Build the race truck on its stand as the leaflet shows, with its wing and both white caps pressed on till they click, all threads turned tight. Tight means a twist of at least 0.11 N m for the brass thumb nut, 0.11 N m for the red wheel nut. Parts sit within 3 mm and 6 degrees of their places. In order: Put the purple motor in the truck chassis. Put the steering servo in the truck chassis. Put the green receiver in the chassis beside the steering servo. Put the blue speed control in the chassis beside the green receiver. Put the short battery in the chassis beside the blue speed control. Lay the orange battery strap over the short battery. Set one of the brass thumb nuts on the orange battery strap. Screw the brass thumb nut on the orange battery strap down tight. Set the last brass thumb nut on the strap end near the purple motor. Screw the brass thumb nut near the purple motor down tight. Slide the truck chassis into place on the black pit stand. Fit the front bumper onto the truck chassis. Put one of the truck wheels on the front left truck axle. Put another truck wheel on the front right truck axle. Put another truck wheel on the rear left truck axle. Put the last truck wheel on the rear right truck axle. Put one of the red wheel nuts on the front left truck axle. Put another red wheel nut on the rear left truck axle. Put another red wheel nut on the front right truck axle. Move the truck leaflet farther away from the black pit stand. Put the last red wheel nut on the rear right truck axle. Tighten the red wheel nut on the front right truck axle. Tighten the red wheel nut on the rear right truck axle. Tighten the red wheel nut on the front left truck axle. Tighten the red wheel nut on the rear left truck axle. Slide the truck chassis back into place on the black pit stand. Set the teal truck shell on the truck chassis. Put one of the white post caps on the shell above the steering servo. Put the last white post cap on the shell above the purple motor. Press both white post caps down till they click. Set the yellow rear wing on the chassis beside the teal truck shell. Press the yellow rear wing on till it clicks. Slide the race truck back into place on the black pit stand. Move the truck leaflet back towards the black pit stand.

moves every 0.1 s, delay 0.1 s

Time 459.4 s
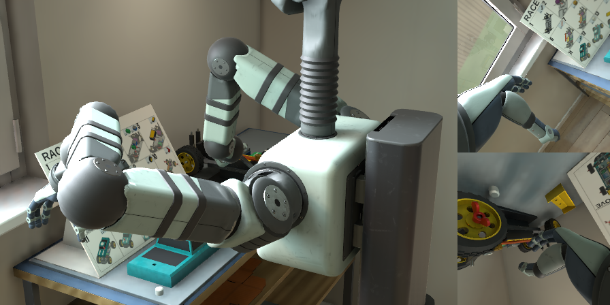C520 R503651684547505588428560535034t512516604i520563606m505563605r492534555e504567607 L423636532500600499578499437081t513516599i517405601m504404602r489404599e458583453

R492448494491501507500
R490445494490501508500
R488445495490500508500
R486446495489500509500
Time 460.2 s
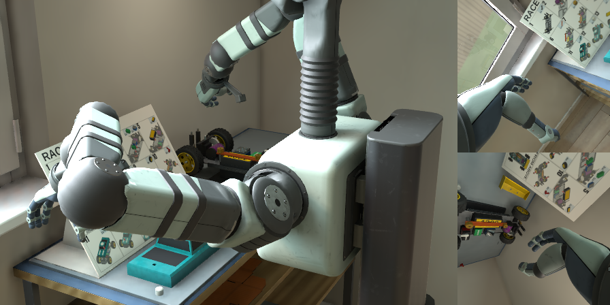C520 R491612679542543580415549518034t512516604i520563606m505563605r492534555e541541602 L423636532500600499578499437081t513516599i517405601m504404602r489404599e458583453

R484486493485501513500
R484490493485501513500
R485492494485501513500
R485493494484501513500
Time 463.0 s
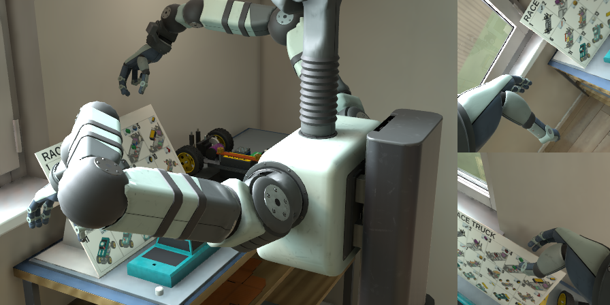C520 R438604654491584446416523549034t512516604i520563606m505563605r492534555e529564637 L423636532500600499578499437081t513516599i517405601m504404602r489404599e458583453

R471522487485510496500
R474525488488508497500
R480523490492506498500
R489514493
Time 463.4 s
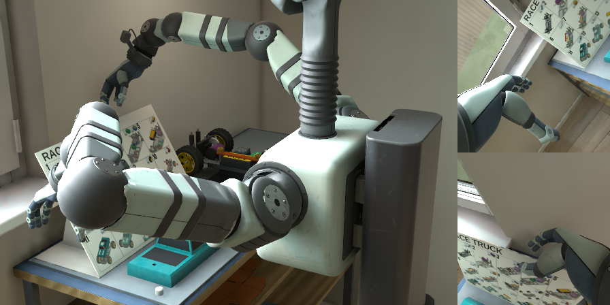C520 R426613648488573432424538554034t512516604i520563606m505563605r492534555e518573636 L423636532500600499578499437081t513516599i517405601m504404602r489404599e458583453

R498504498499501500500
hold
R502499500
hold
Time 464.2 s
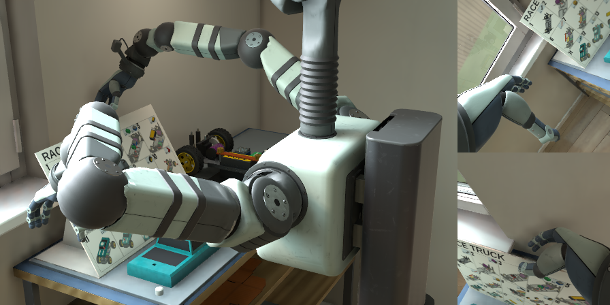C520 R423617645487572431426539554034t512516604i520563606m505563605r492534555e517574636 L423636532500600499578499437081t513516599i517405601m504404602r489404599e458583453

R498513486500501501500
R499513487
R499511489
R501510491
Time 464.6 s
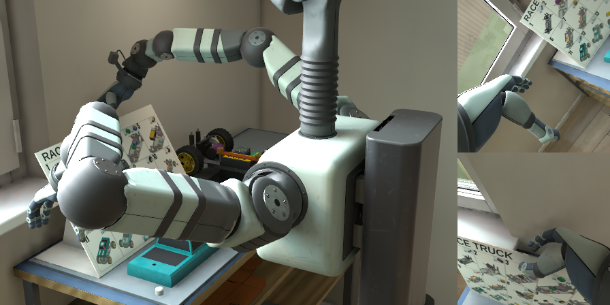C520 R422621640485572432426538556034t512516604i520563606m505563605r492534553e518574637 L423636532500600499578499437081t513516599i517405601m504404602r489404599e458583453

hold
R502508494r499499504
hold
Rt500502500i500498500m500498500r500500505
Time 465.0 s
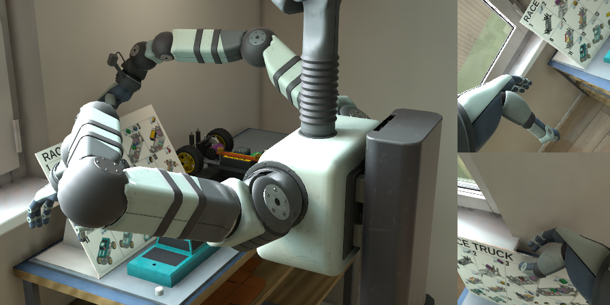C520 R421622640486573433426537556034t512516604i520563606m505563605r492534552e518574637 L423636532500600499578499437081t513516599i517405601m504404602r489404599e458583453

Rt500505500i500494500m500495500r500500504
Rm500495500
Rt500504500i500494500m500495500
Rt500504500i500494500m500495500
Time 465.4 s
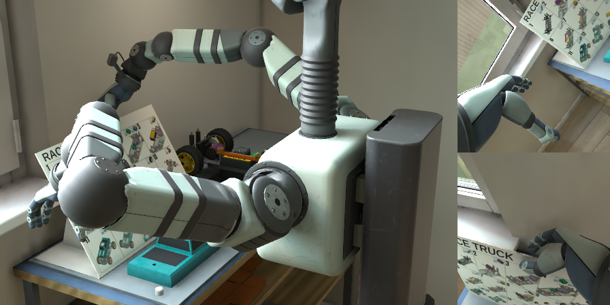C520 R421622640486573433426537556025t512520604i520557606m505558605r492534552e518574637 L423636532500600499578499437081t513516599i517405601m504404602r489404599e458583453

Rt500504500i500494500m500495500
Rt500504500i500494500m500495500
Rt500504500i500494500m500495500
Rt500504500i500494500m500495500
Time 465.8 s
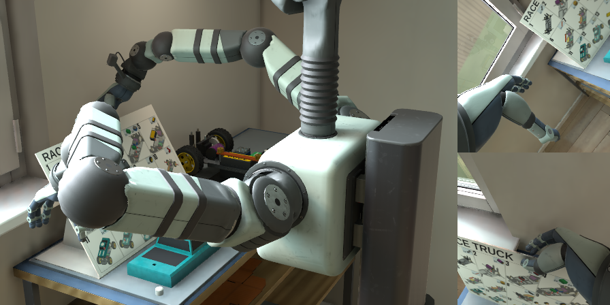C520 R421622640486573433426537556014t512525604i520550606m505552605r492534552e518574637 L423636532500600499578499437081t513516599i517405601m504404602r489404599e458583453

Rt500501500i500493500m500495500
Rt500499500m500495500
Ri500496499m500494500
Rt500503499i499497499m500499499
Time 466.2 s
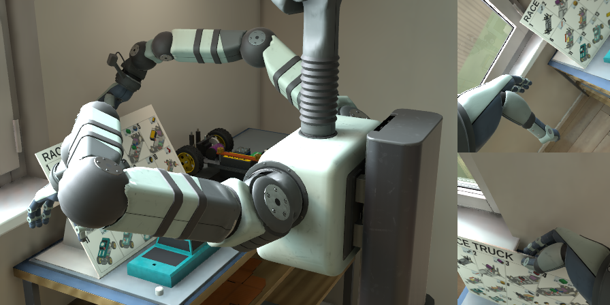C520 R421622640486573433426537556007t512525605i520543606m505546606r492534552e518574637 L423636532500600499578499437081t513516599i517405601m504404602r489404599e458583453

Rt501510498i499496498m500498498r500500502
R503507494t501515496i498493498m500496497r500501500
R505505493499501501500t502519494i498493497m499494497r500501498
R509503491500501503500
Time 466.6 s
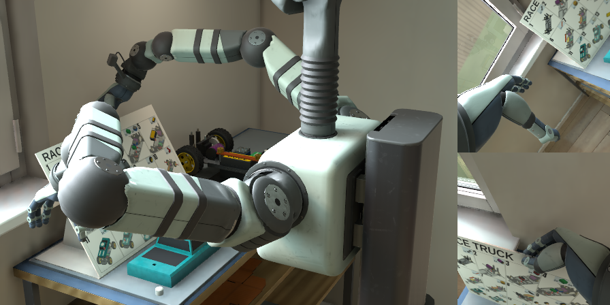C520 R422622640486573433426537555001t512527604i519539604m505543604r491535551e518574637 L423636532500600499578499437081t513516599i517405601m504404602r489404599e458583453

R515498488502501505500i498494497r500501498
R520493485504501507500i498493497m500498499
R524490484505501509500i497492496r500500498
R525489484505500510500t502515494i496491496m500497498e535493514
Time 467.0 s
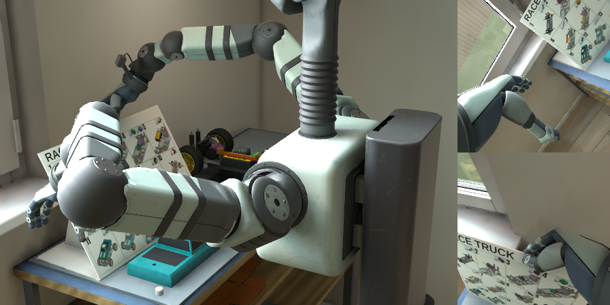C520 R427620635480574436423529557000t513530604i521540605m504541603r491537549e530568642 L423636532500600499578499437081t513516599i517405601m504404602r489404599e458583453

R524491485505500509500
R522493487504500508500
R518494489503500505500
R515495491502500503500t501514495m500496498r500500499
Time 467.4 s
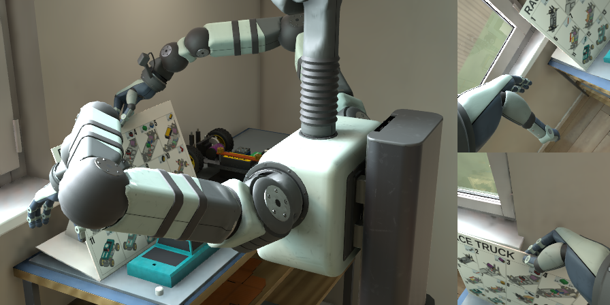C520 R435616631471575440421516559000t513530604i517541605m504541603r491536548e540567645 L423636532500600499578499437081t513516599i517405601m504404602r489404599e458583453

R512495493
R510494495
Rt501508498i501492497m500498499
R503497499
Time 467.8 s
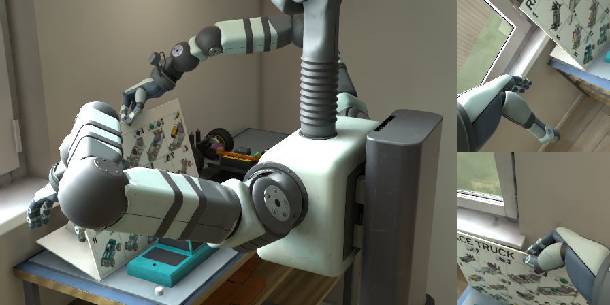C520 R440614628469575442420513559000t512530604i516541605m504542603r491536547e546565646 L423636532500600499578499437081t513516599i517405601m504404602r489404599e458583453

Rt501511497m500497499
Ri499494498
Rt501514495i498493497m500497498 L502499499
R501495499t501515494i498492496m500496497 L506499497
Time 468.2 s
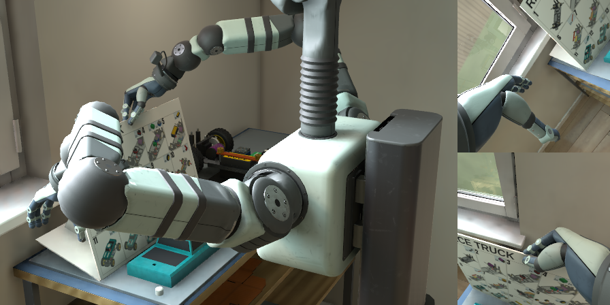C520 R440613628469575442420513559000t512529604i520540605m504541603r491536547e546565646 L423636532500600499578499437081t513516599i517405601m504404602r489404599e458583453

R500492496 L510500495
R495492487t502515494i497493497m500496498 L514500492
R489495478t502516494i497495498 L516499491
R486497473 L517499490
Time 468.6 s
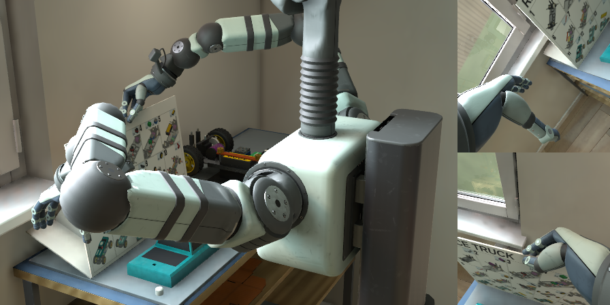C520 R438611625469575442420513559000t512529604i520539604m505541603r491537547e544563643 L427636530500600499578499437081t513516599i517405601m504404602r489404599e460584450

R485499471 L515500491
R485499471500499500500t502515495i496493497 L509500494
R486500472
R486500472
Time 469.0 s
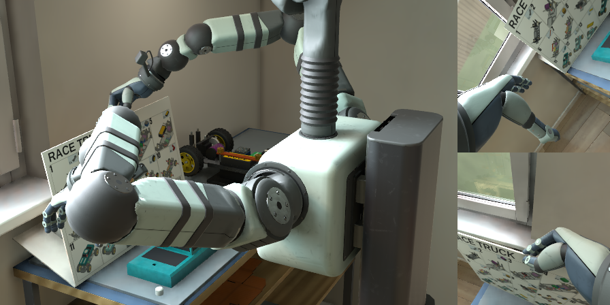C520 R432611613470575442420513558000t512529604i519539605m505541603r491537547e536561638 L432636527500600499578500437081t513516599i517405601m504404602r489404599e461585448

R486499472500500500500i498492496
R486499472 L502500500
R487499472
R486499472
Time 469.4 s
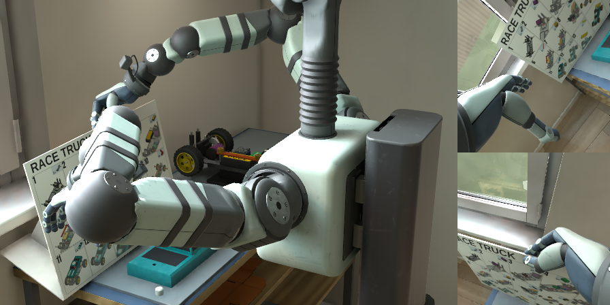C520 R426611601471576441420514558000t511530604i518540605m505541603r491537547e528560631 L432636527500600499578499437081t513516599i517405601m504404602r489404599e461585448

R487498473
R489498478501499500500
R492498483
R497501491
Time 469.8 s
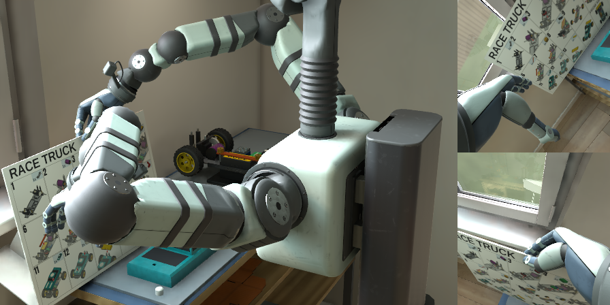C520 R420611590471576442419514557000t511530604i518540605m505541603r491537547e522559624 L432636527500600499578499437081t513516599i517405601m504404602r489404599e461585448

R500505498
R499506504499500499500
R494507506498500497500
R487508509496500494500
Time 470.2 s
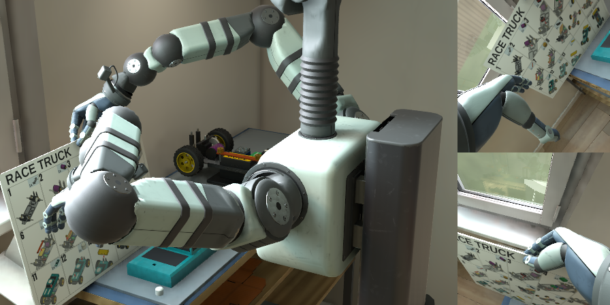C520 R419613590472576441419515557000t511530604i518540605m505541603r491537547e519561623 L432636527500600499578499437081t513516599i517405601m504404602r489404599e461585448

R481510511495500492500
R478513513495500491500
R478514513495500490500
R480515512495500490500
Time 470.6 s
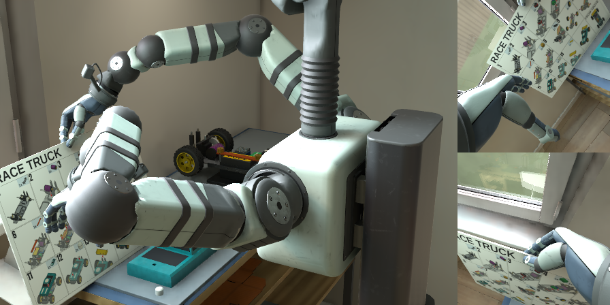C520 R411616594479575437421525556000t512530604i518540605m505541603r491537547e513565621 L432636527500600499578499437081t513516599i517405601m504404602r489404599e461585448

R483515509496500491500
R488513506497499494500
R493511503497499496500
R498508500t502513495i499490496m499495497
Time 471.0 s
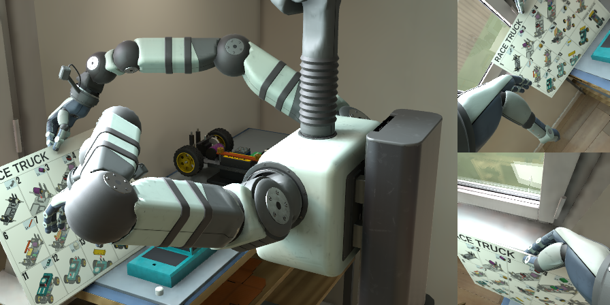C520 R403620599488572432425538554000t512530604i518540605m505541603r491537547e501576614 L432636527500600499578499437081t513516599i517405601m504404602r489404599e461585448

R501506498500500498500
R503505497
Ri497492497
hold
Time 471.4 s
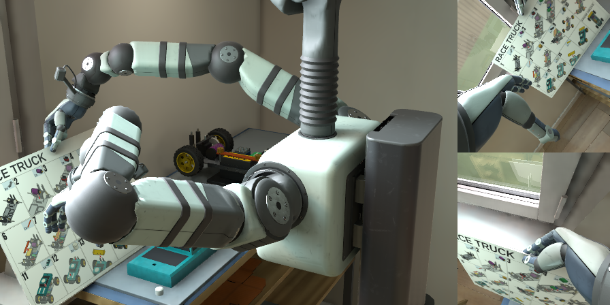C520 R402621599489572432426539554000t513529604i520539605m504541603r491537547e500577613 L432636527500600499578499437081t513516599i517405601m504404602r489404599e461585448

hold
L501499501
L502499502
hold
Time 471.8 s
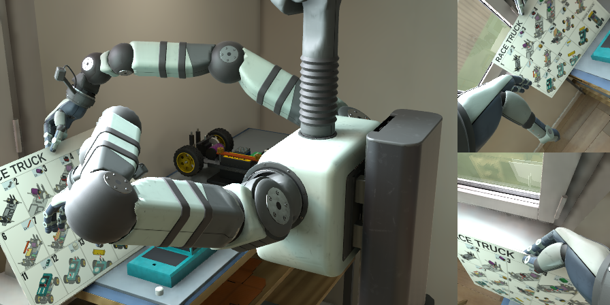C520 R402621599489572432426539554000t513529604i519539605m504541603r491537547e500577613 L432636527500600499578499437081t513516599i517405601m504404602r489404599e461585448

hold
L501499500
Rt500514495m501496498
R501506499499500498500
R497508501498500497500
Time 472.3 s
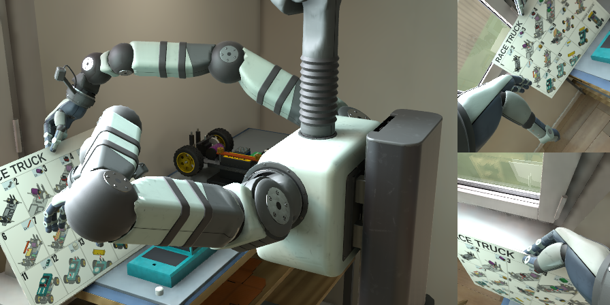C520 R402621600489572431426540554000t512529604i519539605m505541603r491537547e500577613 L432636527500600499578499437081t513516599i517405601m504404602r489404599e461585448

R496509501498499497500
R499507499499499498500
hold
hold
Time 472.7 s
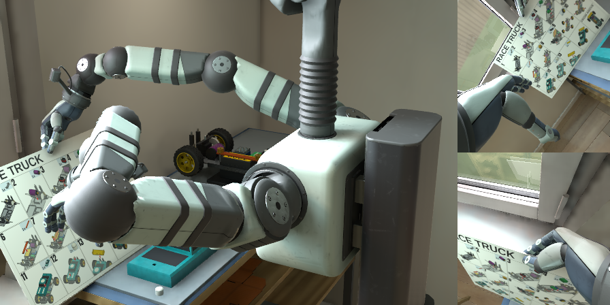C520 R400622601491571430427543553000t512529604i519540605m505541603r491537547e497581611 L432636527500600499578499437081t513516599i517405601m504404602r489404599e461585448

Rt500510497i499494497m499497498
R503505497t500503499i500498499m500499499
Rt500499500i500501500m501500500
Rm500501501
Ri500502501
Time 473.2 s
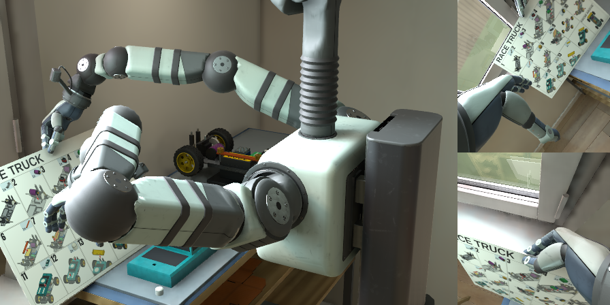C520 R400622601491571430427543553000t512527604i519539604m505541603r491537546e497581610 L432636527500600499578499437081t513516599i517405601m504404602r489404599e461585448

Rt500500499m500502500
Rt500498500i500505501m500504500
Rt500494500i500510500m501509501r500500503
Rt500490500i500517500m500513501r500497506
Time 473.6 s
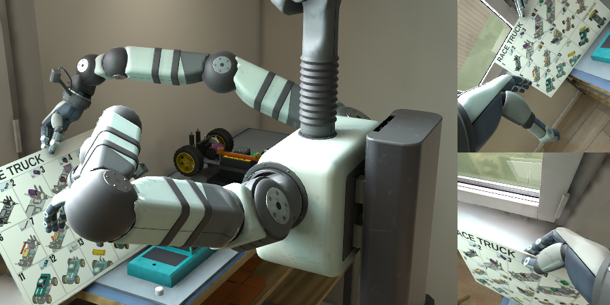C520 R400623600492571430427543553005t512526604i519542606m505544603r491537546e497582610 L432636527500600499578499437081t513516599i517405601m504404602r489404599e461585448

Rt500493500i501515500m500511501r500497508
Rt500497501i501509500m500507501r500499506
Rt500501501r500499506
Rr500500506
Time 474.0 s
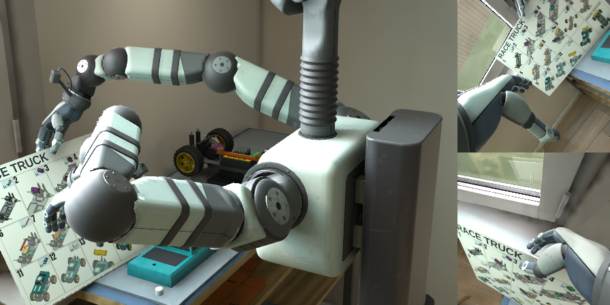C520 R401623600491571430427543553027t512518604i520558606m505557605r492534552e497581610 L432636527500600499578499437081t513516599i517405601m504404602r489404599e461585448

Rt500503500r500500507
R502502500r500501507
R503497505
R504491511
